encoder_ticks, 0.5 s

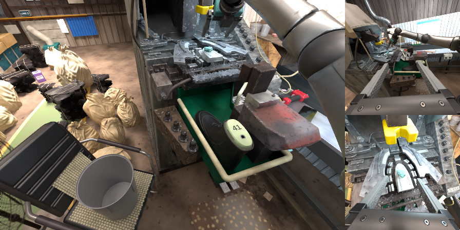R joints 89 44 -60 62 -127 76 30, 644 -382 1189, 67 -20 -71, -31 -95 -2, 80. L joints 60 46 -7 108 -63 82 -22, 375 109 1330, 21 -94 -25, -98 -19 -8, 80. Torso joints 290. Camera 89 -26 1345, 70 -23 -68, -31 -95 0
3062,2554,1367,2749,602,2910,2384,80,2725,2575,1971,3281,1331,2979,1800,80,290

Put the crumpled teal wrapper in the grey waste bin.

3050,2467,1359,2547,599,2797,2301,71,2725,2575,1971,3281,1331,2979,1801,80,290
